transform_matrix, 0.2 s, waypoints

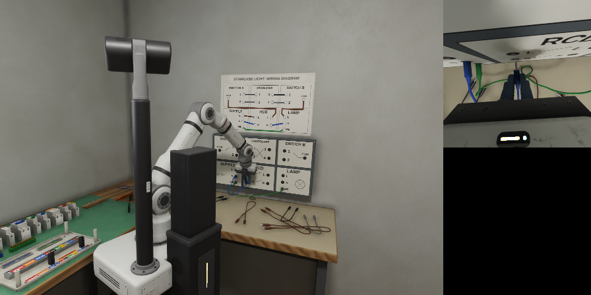R 48 -645 118, 11 -38 -92, -96 -28 0, 11. Base. Camera -730 605 556, 61 -78 -16, -79 -62 2
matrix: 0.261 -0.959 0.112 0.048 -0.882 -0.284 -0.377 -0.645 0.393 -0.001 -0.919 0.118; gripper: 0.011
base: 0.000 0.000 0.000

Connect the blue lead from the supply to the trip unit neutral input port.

matrix: 0.267 -0.957 0.112 0.052 -0.877 -0.290 -0.383 -0.654 0.399 0.004 -0.917 0.118; gripper: 0.000
